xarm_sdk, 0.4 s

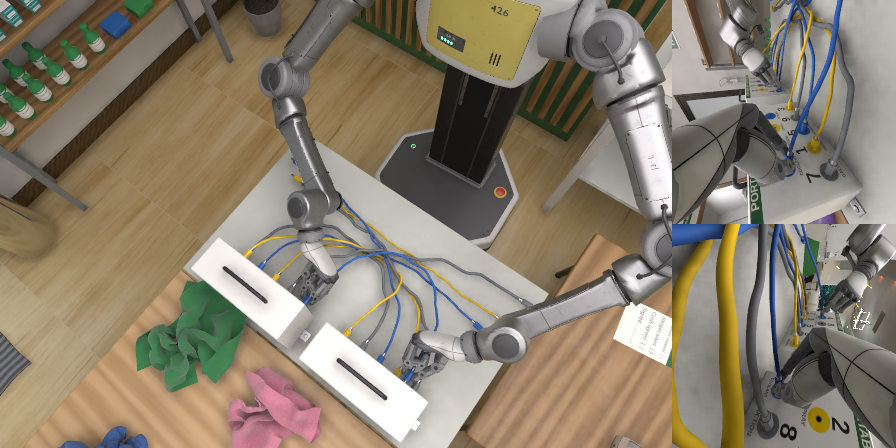R 726 -56 46, 82 -4 -58, 5 100 0, 1, tips 17 39 134, 17 62 136, 7 49 68, -12 47 60. L 746 246 108, 81 -8 -58, 10 100 0, 1, tips 17 -38 133, 17 -62 136, 7 -49 68, -11 -47 60. Base. Camera 852 228 1252, -25 -26 -93, -56 83 -8
right.set_servo_cartesian([726.0, -55.9, 46.0, 179.7, 54.7, 176.9])
right.set_gripper_position(6)
right.move_thumb(16.6, 38.6, 133.8)
right.move_index(17.0, 62.3, 136.0)
right.move_middle(7.0, 48.6, 67.8)
right.move_ring(-11.6, 46.9, 60.3)
left.set_servo_cartesian([746.4, 245.8, 108.3, -179.8, 54.6, 174.6])
left.set_gripper_position(10)
left.move_thumb(16.6, -38.0, 133.3)
left.move_index(17.1, -61.6, 135.9)
left.move_middle(6.9, -49.1, 67.6)
left.move_ring(-10.7, -46.7, 60.5)
base.move(0.0, 0.0, 0.0)

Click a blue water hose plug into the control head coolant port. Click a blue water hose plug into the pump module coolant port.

right.set_servo_cartesian([738.4, -58.1, 47.0, 179.9, 54.9, 176.9])
right.set_gripper_position(0)
right.move_thumb(22.5, 74.9, 115.9)
right.move_index(25.1, 25.0, 115.9)
right.move_middle(7.0, 48.6, 68.0)
right.move_ring(-11.6, 46.8, 60.4)
left.set_servo_cartesian([761.7, 247.3, 111.0, -179.9, 54.8, 174.8])
left.set_gripper_position(0)
left.move_thumb(23.6, -72.1, 116.3)
left.move_index(24.9, -26.4, 116.9)
left.move_middle(6.8, -49.1, 67.7)
left.move_ring(-10.7, -46.6, 60.6)
base.move(-0.2, 0.0, 0.0)
